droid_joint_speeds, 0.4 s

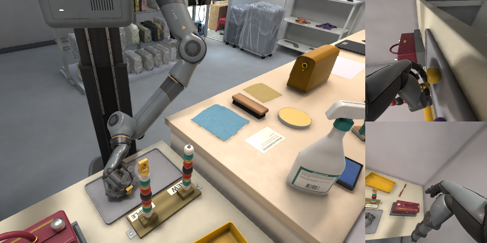R joints 77 64 -36 101 -109 98 -134, 549 -130 551, 0 0 -100, 100 0 0, 96, tips 17 -13 122, 29 106 123, 6 107 125, -18 107 121. L joints 36 30 -93 74 -44 -59 64, 550 65 23, 70 47 -54, -62 77 -13, 8, tips 17 -29 108, 25 -61 109, 6 -45 63, -14 -43 56. Torso joints 793. Base. Camera 977 97 606, -76 22 -61, 24 97 4

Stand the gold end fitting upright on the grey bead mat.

[0.00, 0.00, 0.00, 0.00, 0.00, 0.00, 0.00, 0.00, 0.000, 0.000, 0.000, 0.000, 0.000, 0.000, 0.000, 0.000, 0.000, 0.000, 0.000, 0.000, -0.01, -0.05, -0.01, -0.10, -0.03, 0.02, 0.06, 1.00, 0.000, 0.000, 0.000, 0.000, 0.000, 0.000, 0.000, 0.000, 0.000, 0.000, 0.000, 0.000, 0.000, 0.000, 0.000, 0.000]
